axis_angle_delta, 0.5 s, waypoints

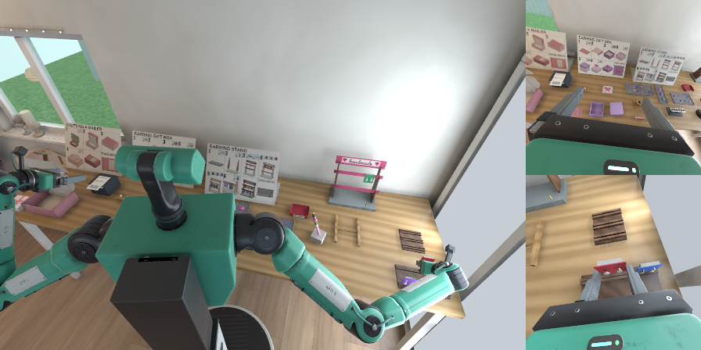R 156 -922 83, 65 -18 -74, -27 -96 -1, 47. L 336 452 489, 80 -29 -53, -34 -94 -1, 110. Base. Camera -413 -236 1096, 76 -2 -65, -3 -100 -2

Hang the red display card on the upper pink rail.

right position: 7.9 4.7 6.1; rotation: 0.13 0.98 0.16 2.1; gripper: 4.5
left position: 0.0 0.0 0.0; rotation: -0.81 0.54 -0.25 0.1
base: 0.0 0.0 0.0
